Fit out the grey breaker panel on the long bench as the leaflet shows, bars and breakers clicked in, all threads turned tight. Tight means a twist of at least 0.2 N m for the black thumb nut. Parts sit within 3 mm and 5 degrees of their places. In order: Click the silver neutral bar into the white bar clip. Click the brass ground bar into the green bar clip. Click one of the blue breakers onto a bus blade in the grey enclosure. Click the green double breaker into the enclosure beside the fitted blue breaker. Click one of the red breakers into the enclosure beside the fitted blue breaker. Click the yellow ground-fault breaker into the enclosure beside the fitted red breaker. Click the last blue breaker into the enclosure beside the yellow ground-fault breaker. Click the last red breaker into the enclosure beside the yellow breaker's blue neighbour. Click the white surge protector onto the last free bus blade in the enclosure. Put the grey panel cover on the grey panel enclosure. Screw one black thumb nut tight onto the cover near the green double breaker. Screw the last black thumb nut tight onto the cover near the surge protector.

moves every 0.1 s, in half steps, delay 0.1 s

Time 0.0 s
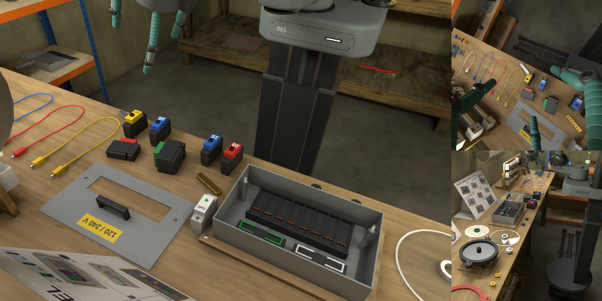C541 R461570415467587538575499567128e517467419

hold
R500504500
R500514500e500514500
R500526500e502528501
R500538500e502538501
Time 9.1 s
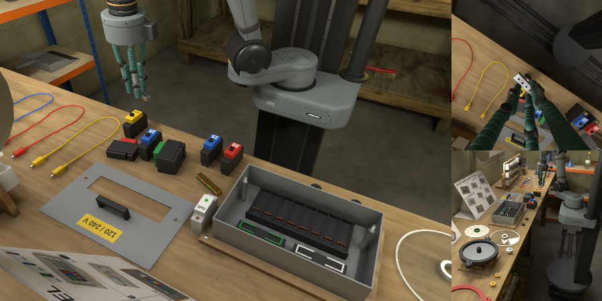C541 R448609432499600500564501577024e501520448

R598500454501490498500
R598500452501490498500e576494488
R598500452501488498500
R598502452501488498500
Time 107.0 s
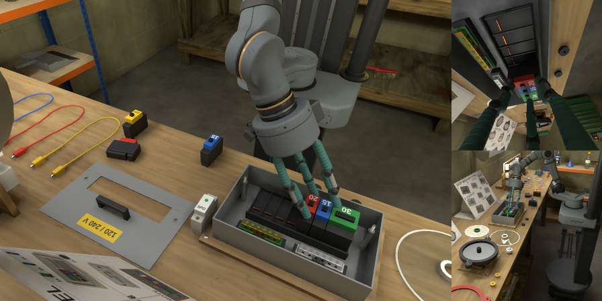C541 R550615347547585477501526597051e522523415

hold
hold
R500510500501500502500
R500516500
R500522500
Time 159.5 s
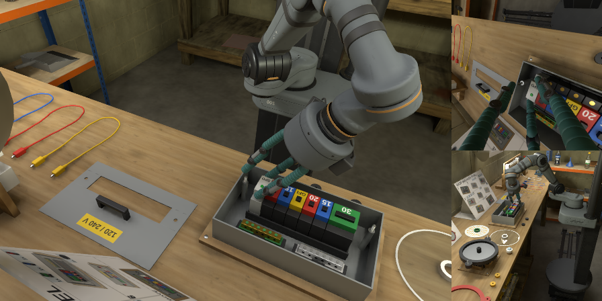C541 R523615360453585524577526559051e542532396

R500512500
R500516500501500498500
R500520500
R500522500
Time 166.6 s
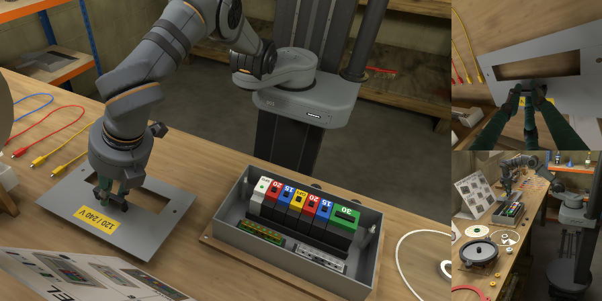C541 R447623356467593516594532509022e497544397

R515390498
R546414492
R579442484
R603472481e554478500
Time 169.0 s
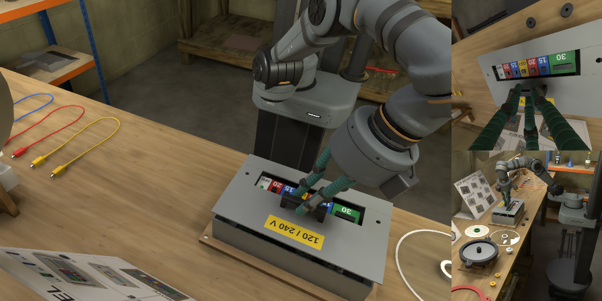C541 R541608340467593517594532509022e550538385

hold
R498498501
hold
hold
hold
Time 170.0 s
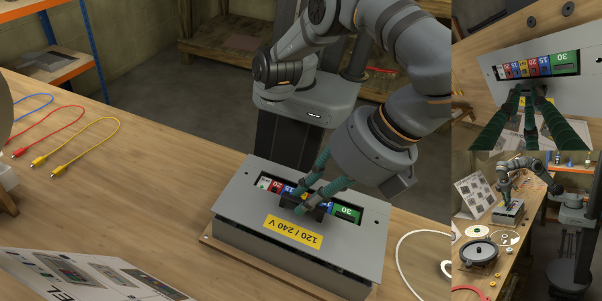C541 R541609340465592516594534509022e550538385

R500506500
R501508502
R500508500
R500508500
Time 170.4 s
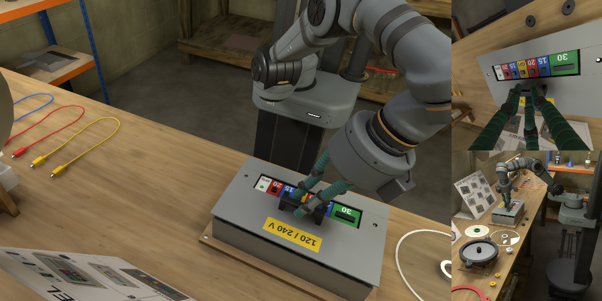C541 R541610340466592516594533509022e550538385

R500510500
R499510502
R501508502
R502504501
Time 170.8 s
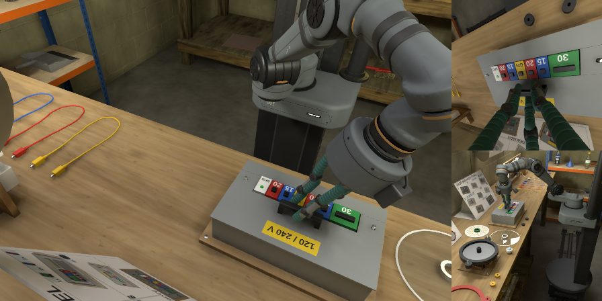C541 R541613340465592517594534509022e549539385

R500502500
hold
hold
R500500500500500500516
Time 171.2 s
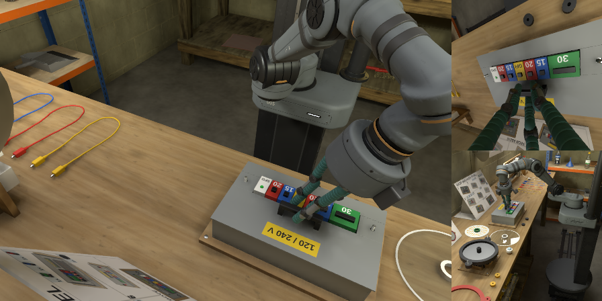C541 R541614340466592517594533509022e549540385

R500498500
hold
hold
hold
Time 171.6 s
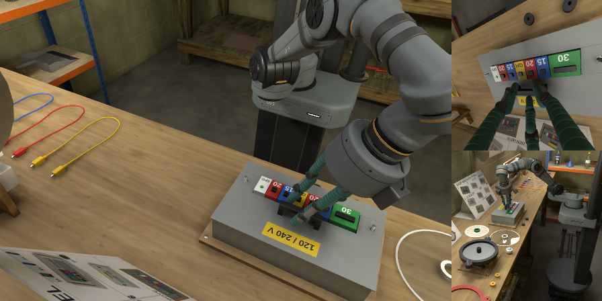C541 R540614340466592517594533509038e549539385

hold
hold
R506480500
R515460500
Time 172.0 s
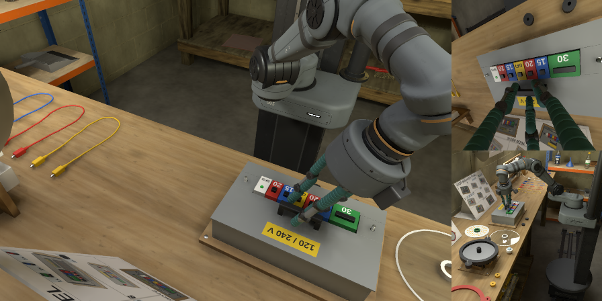C541 R541613340465592517594534509038e549539385

R538454513500490492500
R559464527500478485500
R571480542501474482500
R581494553501474482500
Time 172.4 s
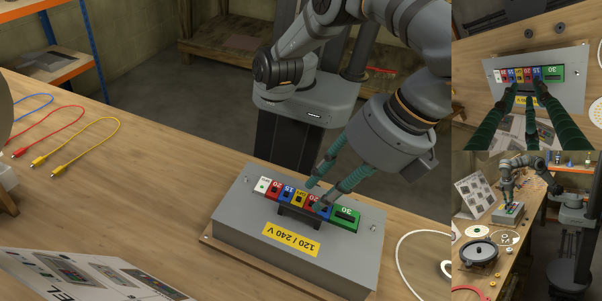C541 R550605344471595513595527518039e552535389

R586502557501474482500
R587502559499474481500
R586508557499474481500
R579520553499472481500
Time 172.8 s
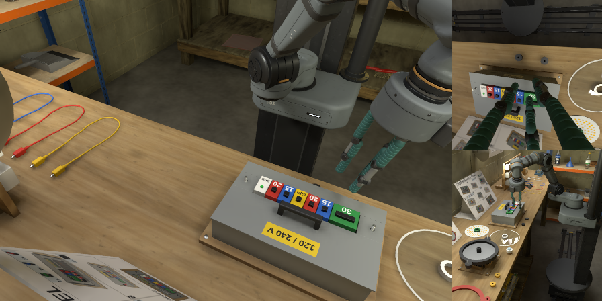C541 R569605356482598507592514537039e553529401

R556552536497472481500e487502532
R532578519495474480500
R511576505495474482500
R504556499494474484500
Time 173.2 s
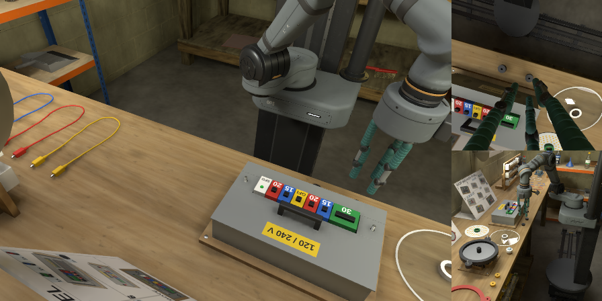C541 R580619363495600501582504557038e550529408

R501530498497484489500
hold
R499500498
R501500498
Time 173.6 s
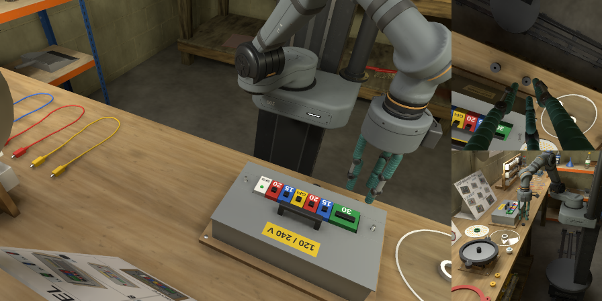C541 R580623363500600500578500562038e548529409

hold
hold
hold
R501502498
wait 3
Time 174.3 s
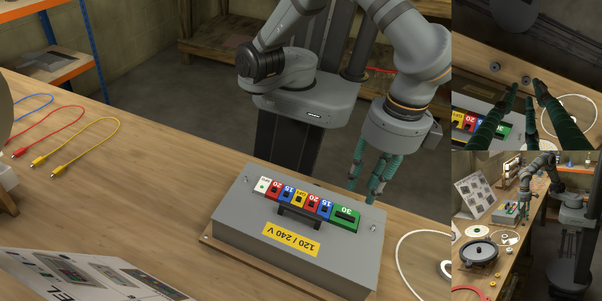C541 R580623362500600500578500562038e548529409

R499514502
R499532504
R499538504
R499536502
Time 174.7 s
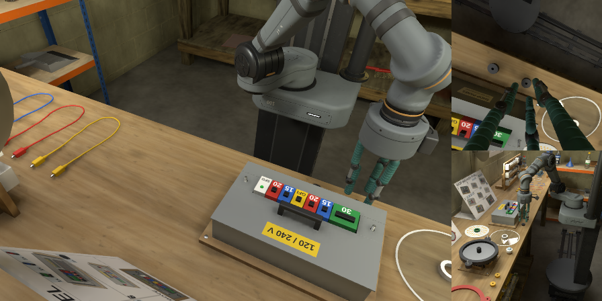C541 R580628363499600500578500562039e549530408

R500530500
R500524500
R500514500
R500508500
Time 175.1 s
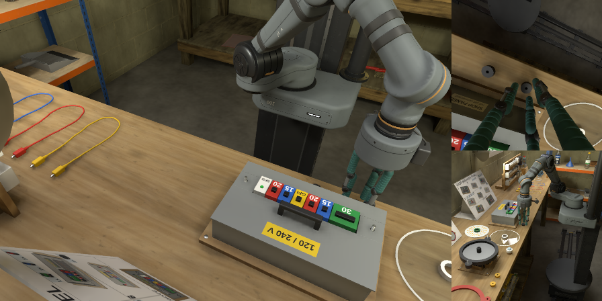C541 R580634363499600500578500562038e550532407

hold
hold
hold
R500500500500498500475
hold
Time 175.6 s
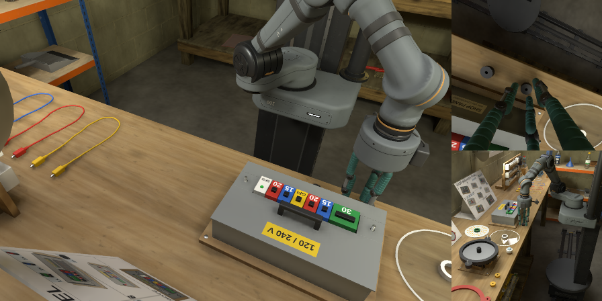C541 R580634363500600500578500562039e550533407

hold
hold
hold
hold
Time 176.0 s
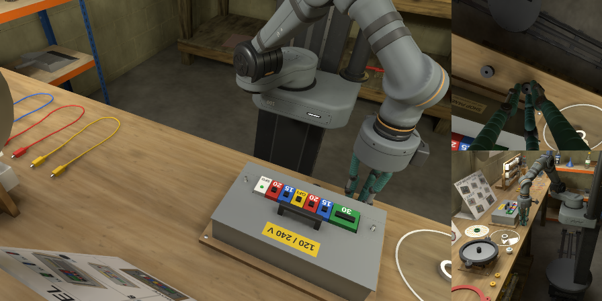C541 R580634363500600500578500563025e550533407

hold
hold
hold
hold
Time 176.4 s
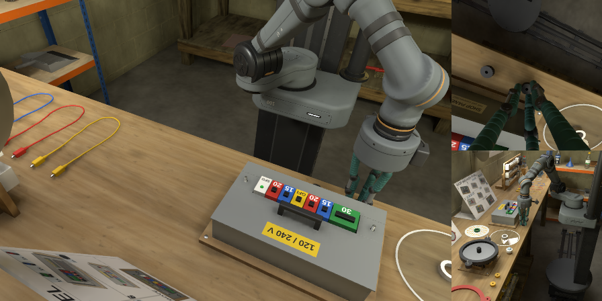C541 R580634363500600500578500563024e550533407

R500476500
R500448500500498500500
R499418502500488500500
R498400499500476500500
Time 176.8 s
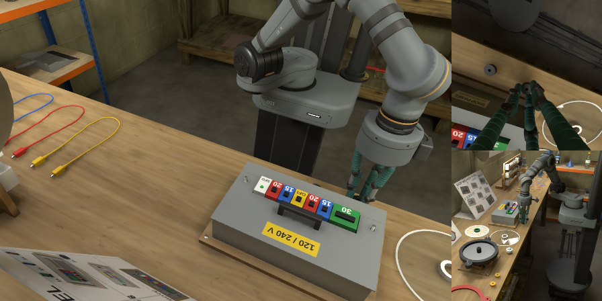C541 R580629363500600500577500563024e549531408

R497392489500470500500
R493400471502468501500
R488434439501468502500
R482470408501468502500
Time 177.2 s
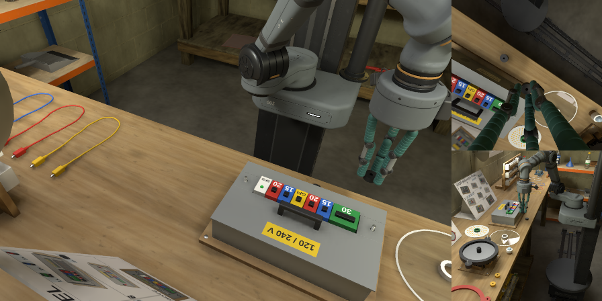C541 R579607360501600499563500578024e547526411

R478496390499470502500
R477512394499470502500
R482530429498468501500
R491542464498470499500
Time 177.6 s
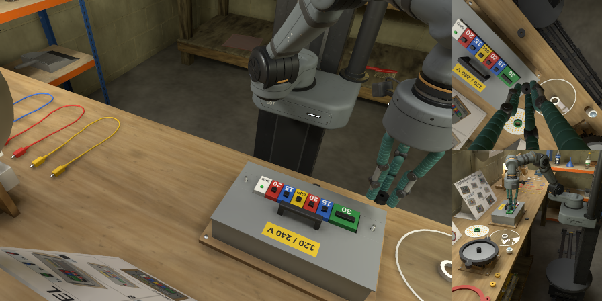C541 R575604340500600501544499590024e552532394

R497530489496480499500
hold
hold
hold
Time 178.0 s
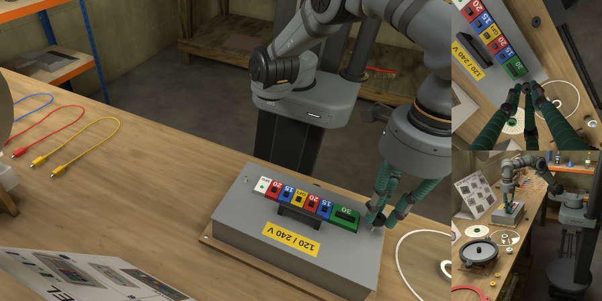C541 R574610335500600499530500595024e551535391

R498504499
R498506499
R500506500
R500506500
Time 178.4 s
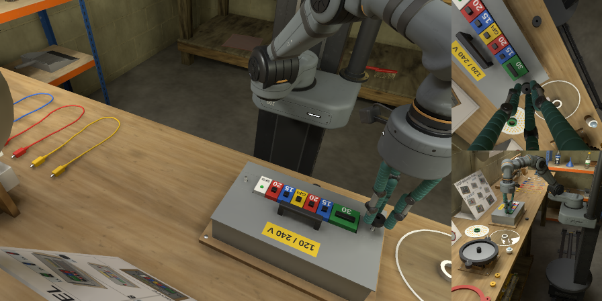C541 R573610335500600499530500595024e551535391

R500508500
R500510500
R500510500
R500512500
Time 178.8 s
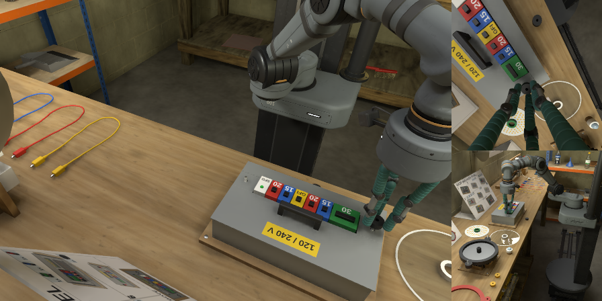C541 R574612335500600499530500595024e551535391

R500512500
R500510500
hold
hold
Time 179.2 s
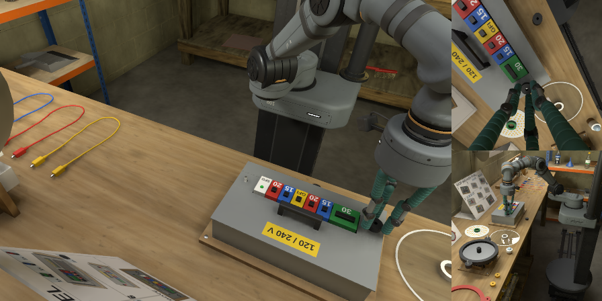C541 R574614335500600499530500595024e551536391

R499502502502542501500e499508498
R499502502502584501500
R499502502500600500500
R499502502500602500500
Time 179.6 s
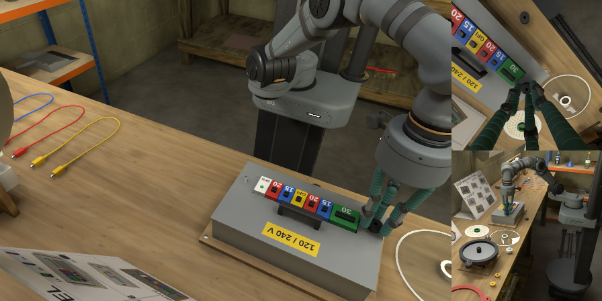C541 R574614335500600500557500582024e551537390

R499500502501602498500
R499500502501602498500
R499500502501602498500e496508499
R499500502501602498500
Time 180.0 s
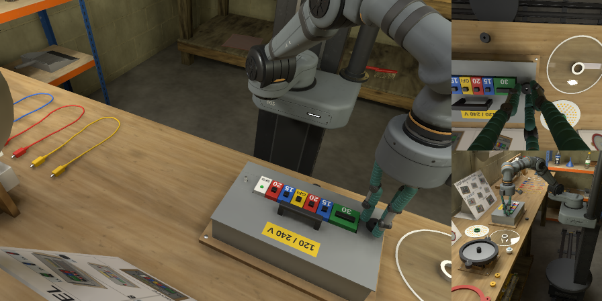C541 R574614335500600499598500522024e551537390

R499500502501602498500
R499500502501602498500
R499500502501604498500
R499500502501604498500
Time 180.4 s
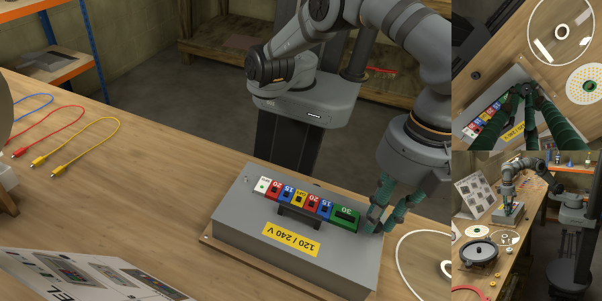C541 R574614335499600500586500449024e551538390

R499500502501602498500
R499500502501602498500
R499500502501602498500
R499500502501602498500e493508502
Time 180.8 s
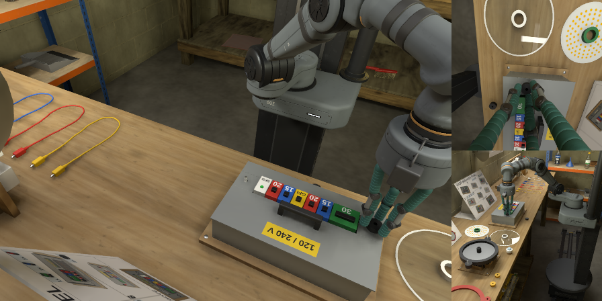C541 R574614335499600500527500404024e551538390

R499500502501602498500
R499500502501602498500
R499500502500602500500
R499500502500602500500
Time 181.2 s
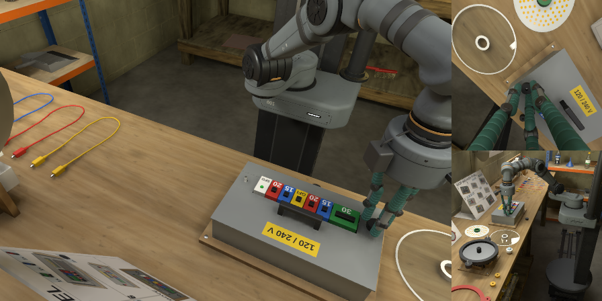C541 R574614335500600500454500411024e550539390

R499500502501602498500
R499500502500596500500
R499500502500560500500e498508501
R499500502500522500500
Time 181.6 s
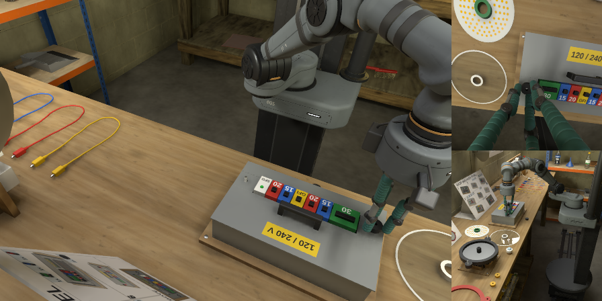C541 R574614335500600500406500466024e550540390

hold
hold
R499498502500500500510
R500498500500492500507
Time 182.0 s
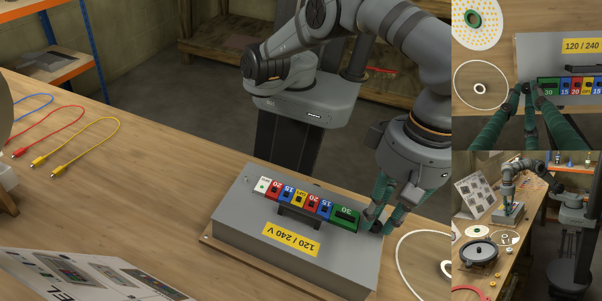C541 R574614335500600500403500475024e550541390

R500498500500456500500
R501498498500416500500
R501500498500396500500
R500500500500392500500
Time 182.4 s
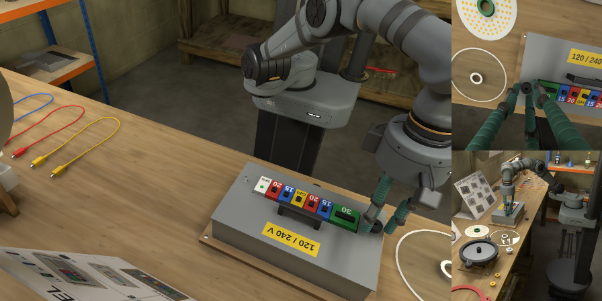C541 R574614335500600500416500446031e550540390

R500500500500392500500
R500500500498394499500
R500500500498394499500
R500498500499392502500
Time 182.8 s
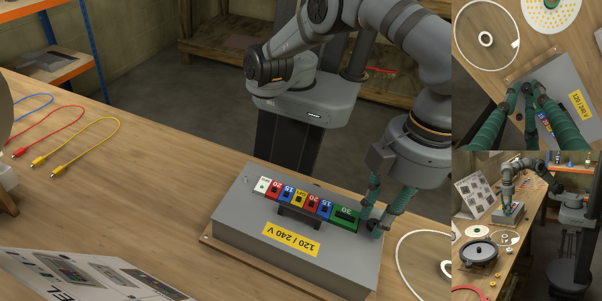C541 R574614335500600500480500402031e550539390

R500500500499392502500
R502500501500394500500e498504501
R500500500500394500500
R498500499500394500500
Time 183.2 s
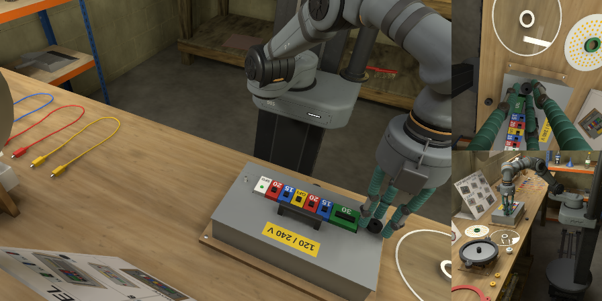C541 R574614335500600500556500417031e551538390

R500500500500392500500
R500500500499392502500
R500500500499394502500
R502500501500394500500
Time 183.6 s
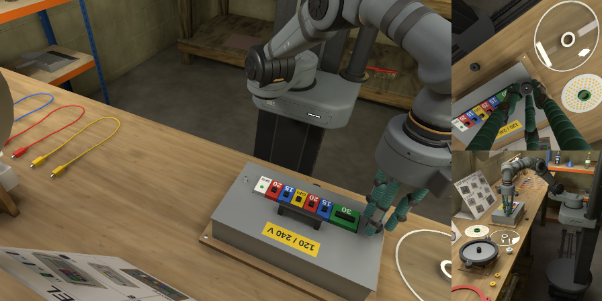C541 R574614335500600499599500483031e551537390

R500500500500392500500
R498500499499392502500
R500500500499394502500
R502500501500394500500
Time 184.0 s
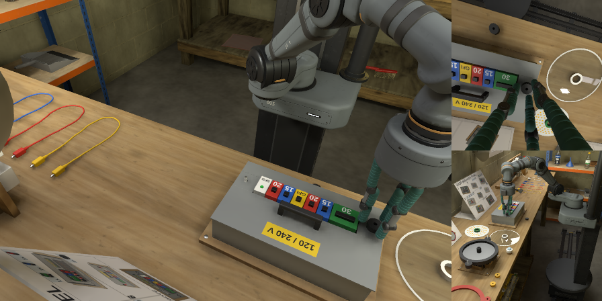C541 R574614335500600499581500559031e551536390

R500500500500394500500
R498500499499392502500e499506498
R500500500499392502500
R500500500499394502500
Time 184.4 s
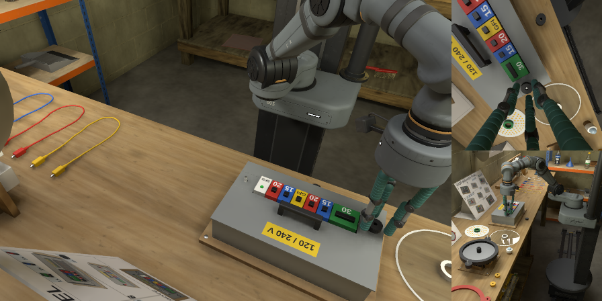C541 R574614335500600499514500599031e551536390

R500500500500394500500
R500500500500394500500
R500500500499392502500
R500500500499396502500
